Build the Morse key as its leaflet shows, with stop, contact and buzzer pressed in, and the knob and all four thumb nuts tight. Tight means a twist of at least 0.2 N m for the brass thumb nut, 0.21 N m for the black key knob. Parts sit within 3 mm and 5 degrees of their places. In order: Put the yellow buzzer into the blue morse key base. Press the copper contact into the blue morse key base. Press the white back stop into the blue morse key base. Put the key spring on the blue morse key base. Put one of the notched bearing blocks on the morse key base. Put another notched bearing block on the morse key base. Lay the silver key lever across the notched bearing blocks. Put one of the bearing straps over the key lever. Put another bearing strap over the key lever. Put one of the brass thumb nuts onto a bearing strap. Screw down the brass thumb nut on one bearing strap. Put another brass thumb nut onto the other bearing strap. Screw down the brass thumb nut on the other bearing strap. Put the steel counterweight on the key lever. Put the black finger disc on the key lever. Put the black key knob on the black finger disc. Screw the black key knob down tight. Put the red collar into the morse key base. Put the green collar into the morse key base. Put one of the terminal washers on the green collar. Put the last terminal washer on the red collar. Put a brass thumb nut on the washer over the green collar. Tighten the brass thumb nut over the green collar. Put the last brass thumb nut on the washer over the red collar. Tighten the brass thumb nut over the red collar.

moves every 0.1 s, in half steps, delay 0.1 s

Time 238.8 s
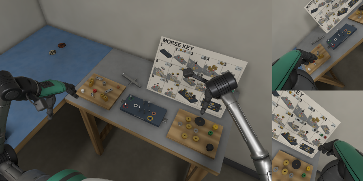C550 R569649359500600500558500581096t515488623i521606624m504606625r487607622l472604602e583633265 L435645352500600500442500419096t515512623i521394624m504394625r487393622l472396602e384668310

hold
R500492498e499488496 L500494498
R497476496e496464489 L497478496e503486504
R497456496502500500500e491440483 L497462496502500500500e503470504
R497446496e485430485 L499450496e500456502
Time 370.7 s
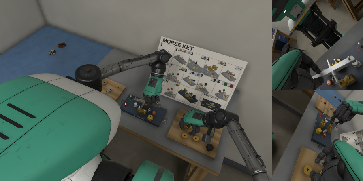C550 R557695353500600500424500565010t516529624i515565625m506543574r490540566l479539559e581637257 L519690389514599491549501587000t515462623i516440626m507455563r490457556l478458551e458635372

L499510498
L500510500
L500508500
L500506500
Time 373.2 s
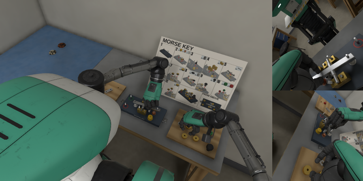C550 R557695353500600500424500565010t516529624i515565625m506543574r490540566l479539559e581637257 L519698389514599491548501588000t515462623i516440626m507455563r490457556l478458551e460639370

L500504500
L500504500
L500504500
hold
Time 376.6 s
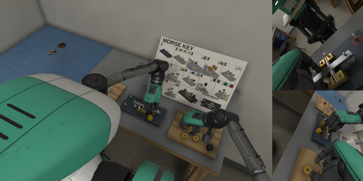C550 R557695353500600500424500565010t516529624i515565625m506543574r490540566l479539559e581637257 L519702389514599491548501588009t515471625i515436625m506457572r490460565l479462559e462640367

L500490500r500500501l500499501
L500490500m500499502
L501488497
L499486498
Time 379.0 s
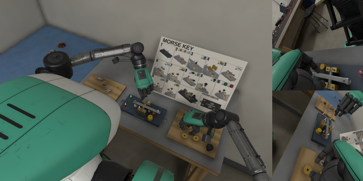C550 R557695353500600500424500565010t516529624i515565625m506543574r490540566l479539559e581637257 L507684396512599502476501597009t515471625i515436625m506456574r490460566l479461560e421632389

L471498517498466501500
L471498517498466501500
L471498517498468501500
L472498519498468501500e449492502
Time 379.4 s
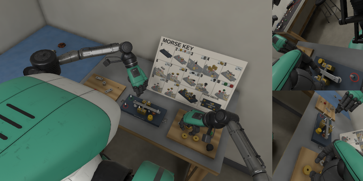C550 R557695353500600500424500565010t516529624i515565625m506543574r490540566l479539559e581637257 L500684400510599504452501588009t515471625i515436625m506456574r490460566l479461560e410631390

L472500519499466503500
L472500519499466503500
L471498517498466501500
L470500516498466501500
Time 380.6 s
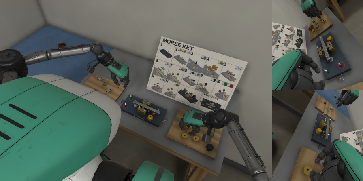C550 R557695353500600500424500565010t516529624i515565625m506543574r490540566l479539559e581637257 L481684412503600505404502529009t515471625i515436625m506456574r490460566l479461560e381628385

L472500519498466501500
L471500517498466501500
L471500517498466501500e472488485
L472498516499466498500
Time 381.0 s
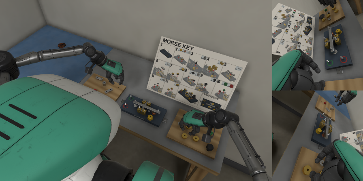C550 R557695353500600500424500565010t516529624i515565625m506543574r490540566l479539559e581637257 L475684416502600504400502504009t515471625i515436625m506456574r490460566l479461560e375626381

L472498516499466498500
L471500517498466501500
L472502519498466501500
L473506518497468499500
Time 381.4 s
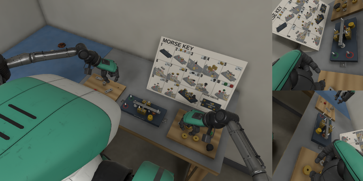C550 R557695353500600500424500565010t516529624i515565625m506543574r490540566l479539559e581637257 L469684420501600503402502478009t515471625i515436625m506456574r490460566l479461560e369625378

L478512514497470499500
L483518511498470501500
L488524506500472500500
L493526504500472500500
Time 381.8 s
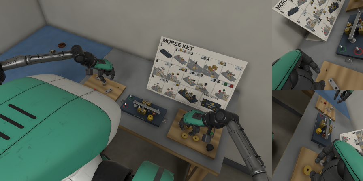C550 R557695353500600500424500565010t516529624i515565625m506543574r490540566l479539559e581637257 L464687423501600501410502456009t515471625i515436625m506456574r490460566l479461560e366626376

L498524501499478498500
L500522500500484500500e504498503
L499522498500490500500
L500518500
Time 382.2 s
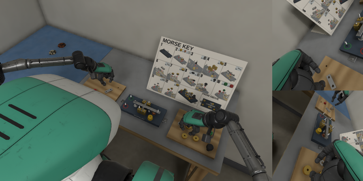C550 R557695353500600500424500565010t516529624i515565625m506543574r490540566l479539559e581637257 L464693423501600501418502443009t515471625i515436625m506456574r490460566l479461560e367627376

L499520498
L500516500
L500514500
L500514500
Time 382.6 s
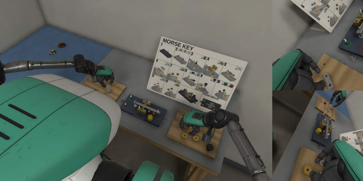C550 R557695353500600500424500565010t516529624i515565625m506543574r490540566l479539559e581637257 L464697423502600501418502443009t515471625i515436625m506456574r490460566l479461560e367628377

L500514500
L498514501
L498512501
L500510500
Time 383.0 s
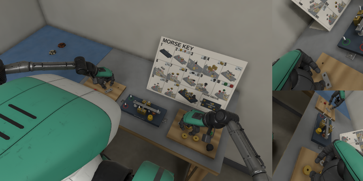C550 R557695353500600500424500565010t516529624i515565625m506543574r490540566l479539559e581637257 L464700423502600501418502443009t515471625i515436625m506456574r490460566l479461560e368629377

L500508500
L499506498
hold
hold
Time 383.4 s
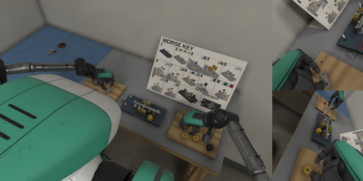C550 R557695353500600500424500565010t516529624i515565625m506543574r490540566l479539559e581637257 L464701423502600501418502443009t515471625i515436625m506456574r490460566l479461560e368629377

L500500500
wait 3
Lt500505500i500495500
Lt500511500i500489500
L500500500t500516500i500485500
L500502500
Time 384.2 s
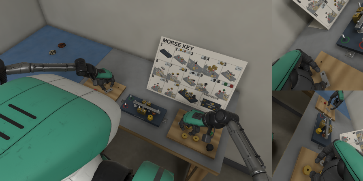C550 R557695353500600500424500565010t516529624i515565625m506543574r490540566l479539559e581637257 L464702423502600501418502443021t515478625i515428626m506456574r490460566l479461560e368629377

L498506501i500494500
L500506500
L500506500
L500508500
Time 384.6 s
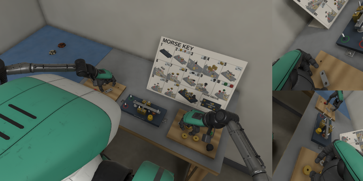C550 R557695353500600500424500565010t516529624i515565625m506543574r490540566l479539559e581637257 L464703423502600501418502443034t515487625i515420626m506456574r490460566l479461560e368630377

L500510500
L500510500
L500508500
L500508500
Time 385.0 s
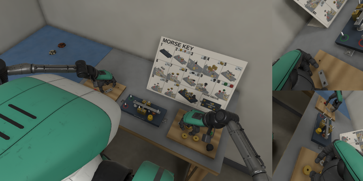C550 R557695353500600500424500565010t516529624i515565625m506543574r490540566l479539559e581637257 L463705423502600501418502443034t515487625i515419626m506456574r490460566l479461560e369630378

L500508500
L500508500
L499508498
L499506498
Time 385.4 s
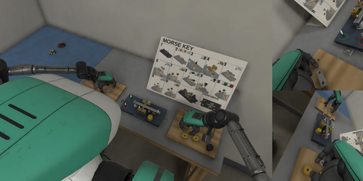C550 R557695353500600500424500565010t516529624i515565625m506543574r490540566l479539559e581637257 L464707423502600501418502443034t515487625i515419626m506456574r490460566l479461560e369631378

L499504498
L500502500
L500504500
hold
L500500500
Lt501499500
hold
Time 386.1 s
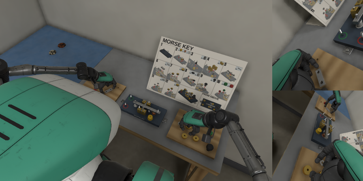C550 R557695353500600500424500565010t516529624i515565625m506543574r490540566l479539559e581637257 L464707423502600501418502443035t515488624i515419626m506456574r490460566l479461560e369631378

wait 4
L498502501
hold
hold
hold
Lt500494500i500505500
Lt500489500i500511500
Lt500496500i500503500l500500499
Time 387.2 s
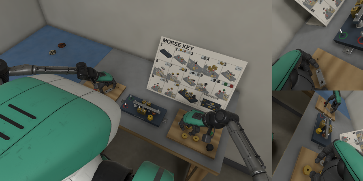C550 R557695353500600500424500565010t516529624i515565625m506543574r490540566l479539559e581637257 L463707423502600501418502443032t515486625i515422626m506456574r490460566l479461560e369631378

Lt500490499i500507499m500500498r500500498l500500498
Lt501486497i501512497m500500497r500500497l501500497
Lt501484497i502513497m500500497r500500497
Lt501484497i502514497m500500497r500500497l501500497
Lm500500497r500500497
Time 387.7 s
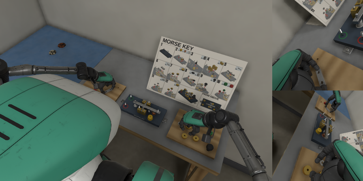C550 R557695353500600500424500565010t516529624i515565625m506543574r490540566l479539559e581637257 L463707423502600501418502443024t515481624i516427625m506456571r490460563l479461557e369631378

Lm500500497r500500497l500500498
Lm500500497r500500497l500500498
hold
L500500500m500500497r500499498l500499498
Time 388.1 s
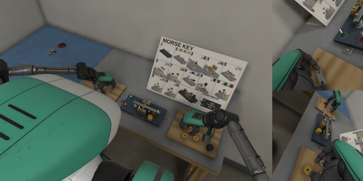C550 R557695353500600500424500565010t516529624i515565625m506543574r490540566l479539559e581637257 L463707423502600501418502443024t515481624i516427625m506456567r490460559l479460554e369631378

L500498500
L500494500m500500497r500499498l500499498
L500488500
L500488500t501487498i501511498m500499498r500499499l500499499
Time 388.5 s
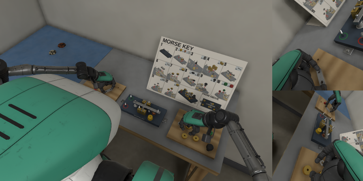C550 R557695353500600500424500565010t516529624i515565625m506543574r490540566l479539559e581637257 L463706423502600501418502443019t516477624i516430625m506456564r490459557l479459552e369631378

L500490500t500487497i501513497r499498499
L500490500
L500486500
L502478499
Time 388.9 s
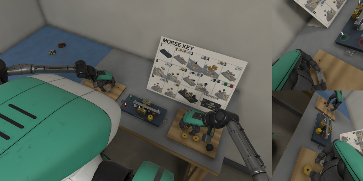C550 R557695353500600500424500565010t516529624i515565625m506543574r490540566l479539559e581637257 L463704423502600501418502443019t516476624i515429625m506455563r490458556l478458551e368630377

L500472500
L499466498500502500500
L499462498500508500500
L505456497500514500500
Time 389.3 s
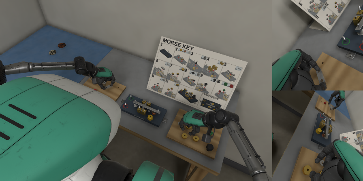C550 R557695353500600500424500565010t516529624i515565625m506543574r490540566l479539559e581637257 L463697423502600501417502445019t516476624i515429625m506455563r490458556l478458551e367629376

L517454494498522501500t500489498i502515497
L531462486498530501500
L545476479500532500500
L551488476500532500500e536492522
